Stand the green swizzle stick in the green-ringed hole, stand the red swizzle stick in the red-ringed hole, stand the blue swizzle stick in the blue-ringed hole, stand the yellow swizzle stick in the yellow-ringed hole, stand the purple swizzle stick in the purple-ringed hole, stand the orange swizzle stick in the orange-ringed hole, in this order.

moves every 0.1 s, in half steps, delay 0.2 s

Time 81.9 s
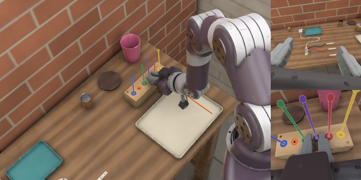C557 R499759432439555558569500573014e537660391 L489702271435529570576527559094e508620226

R520494482500502500500
R539486467498502496500
R549484461492506484500
R549484463487510474526
R547488465483510468500
R545492469481510466500
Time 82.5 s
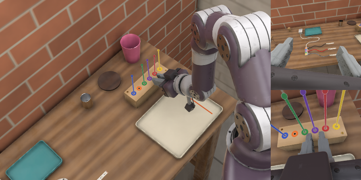C557 R505756427443559558570498571014e539655390 L489702271435529570576527559094e508620227

R541492475479508468500
R538494477477506468500
R538496477475504467500
R536496479473502469500
R536496481471500471500
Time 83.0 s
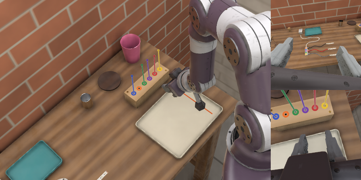C557 R517753419468581549574489567040e537639387 L489702271435529570576527559094e508620226

R534498483469498473500
R534502483466498477500
R534502483466498481500
R528504487470498485500
R520504492478498490500
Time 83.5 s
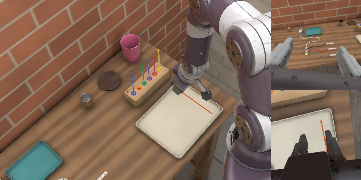C557 R527752414490597522570491570040e537630388 L489702271435529570576527559094e508620226

R516504494482498492500
R516504494482500494500
R520506492476500494500
R526508489470500489500
R528514489466502485500
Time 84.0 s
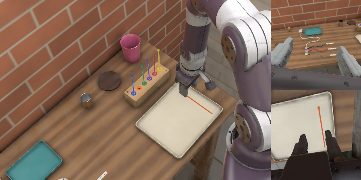C557 R532753412499600503569499572040e538630394 L489702271435529570576527559094e508620226

R528516489466502481500
R526518491468502477500
R522520492473500471500
R516524494479498468500
R512528494483494466500
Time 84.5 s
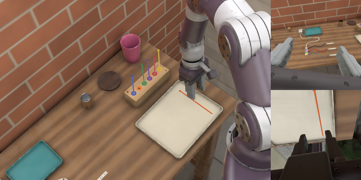C557 R539756409514595474571509570040e537640400 L489702271435529570576527559094e508620226

R510528496489494470500
R506526496494496480500
R502520498498496490500
hold
hold
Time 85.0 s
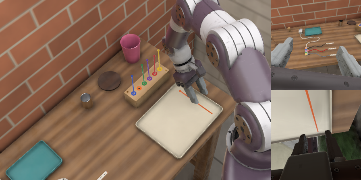C557 R541762409537586464570501572040e531653401 L489702271435529570576527559094e508620226

R502504498500500500474
R502518500
R502532500
R502536500
R504532500
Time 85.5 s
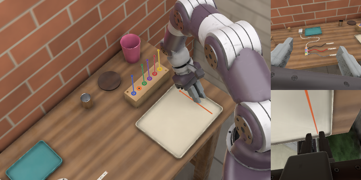C557 R541764409539585463569500572014e530656401 L489702271435529570576527559094e508620226

R502524500
R502516498
R500510498
R500506498
hold
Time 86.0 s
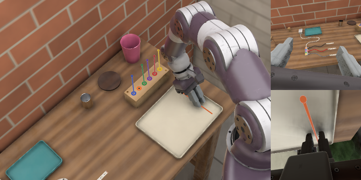C557 R542771409539585463569500572014e530663401 L489702271435529570576527559094e508620226

hold
R502502500500500500486
hold
R500502498
R500502498
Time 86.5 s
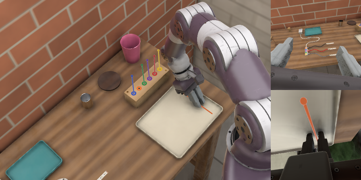C557 R542772409539585463569500572002e530663401 L489702271435529570576527559094e508620226

hold
hold
R498482500502502504500
R494462500504502510500
R488452500508504520500
R482456498513506528500
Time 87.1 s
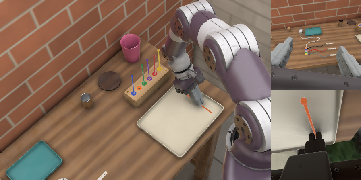C557 R541769409537586464569500572002e530662401 L489702271435529570576527559094e508620226

R476460500517506532500
R472462499521502532500
R466464501525500529500
R462466501530500523500
R460470501534500519500
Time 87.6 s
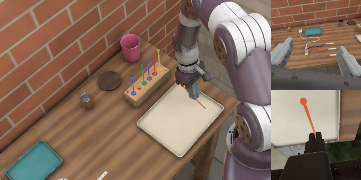C557 R535758409513597478570507571002e535641399 L489702271435529570576527559094e508620226

R458474503534498517500
R458476503534498517500
R458480505534500517500
R458482505534502519500
R454484505534502521500
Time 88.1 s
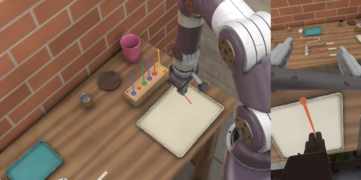C557 R524751410497600508569497572002e533628391 L489702271435529570576527559094e508620227

R454488505532502523500
R456490507530502525500
R456492507527500529500
R456492509527498531500
R456494511525496531500
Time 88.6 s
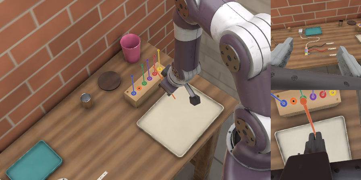C557 R512747412476589538572490569002e529628384 L489702271435529570576527559094e508620226

R454496513523496530500
R454498515521494532500
R454502515521494532500
R450504521521492532500
R449508525521492530500
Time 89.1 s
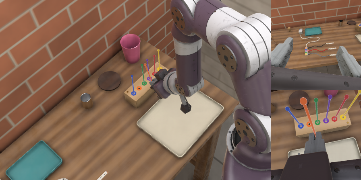C557 R499745416452569554572495570002e527638384 L489702271435529570576527559094e508620226

R455510525516494522500
R468510521508496512500
R482508514
hold
hold
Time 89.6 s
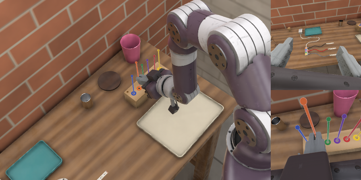C557 R489747422440554559569499572002e525648386 L489702271435529570576527559094e508620226

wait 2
R500508498498500502500
R500510498
R502510500
R502510500
R502510498
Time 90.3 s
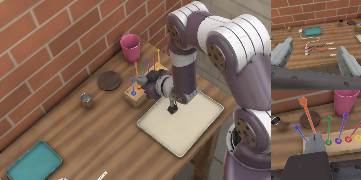C557 R489748422439554558569500572002e525649386 L489702271435529570576527559094e508620226

R500510498
R500512498
R500512500
R502512498
R502512498
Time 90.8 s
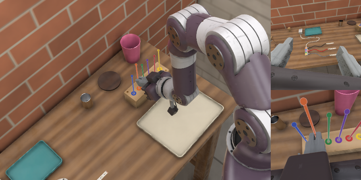C557 R489750422439554558569500572002e525652386 L489702271435529570576527559094e508620226

R502512498
R500514500
R500514500
R502512498
R502512498
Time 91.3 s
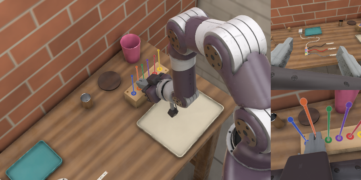C557 R489754422439554558569500572002e525655387 L489702271435529570576527559094e508620226

R502512498
R500512498
R500512498
R502514498
R502512500
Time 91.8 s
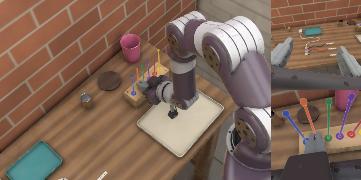C557 R489756422439554558569500572002e525658387 L489702271435529570576527559094e508620226

R502508500
R500506498
hold
hold
hold
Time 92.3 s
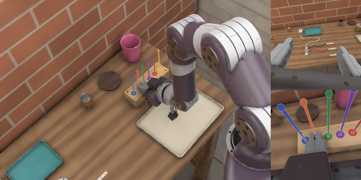C557 R489759422439554558569500572002e525660387 L489702271435529570576527559094e508620226

R502502500500500500514
R502502500500500500512
hold
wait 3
R514496484
R531488471
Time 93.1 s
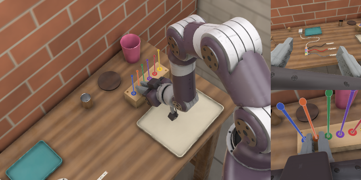C557 R489759422439554558569500572014e525660387 L489702271435529570576527559094e508620226

R545478457496500496500
R553470451492500492540
R553460451488500490540
R549452455486500488540
R543446459486500486540
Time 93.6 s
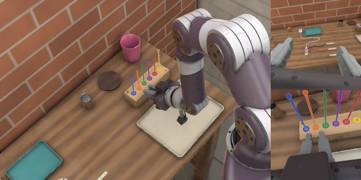C557 R499753412442559556569500572045e531650387 L489702271435529570576527559094e508620226

R539444465488500486500
R529454475492500490500
R518468484494500494500
R508486492
hold
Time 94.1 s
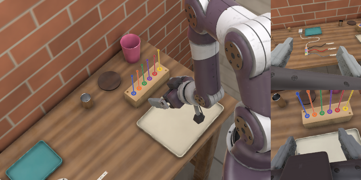C557 R509740403449570550569500572094e535632383 L489702271435529570576527559094e508620226

hold
hold
hold
hold
hold
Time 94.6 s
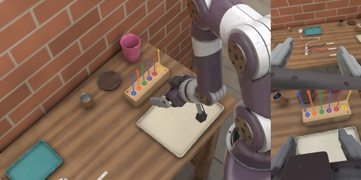C557 R510738403449571549569500572094e536631383 L489702271435529570576527559094e508620226

hold
hold
hold
hold
hold
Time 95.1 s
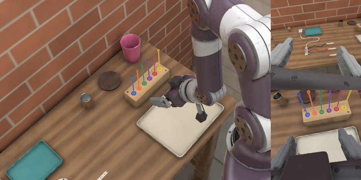C557 R510738403449571549569500572094e536631383 L489702271435529570576527559094e508620226

done
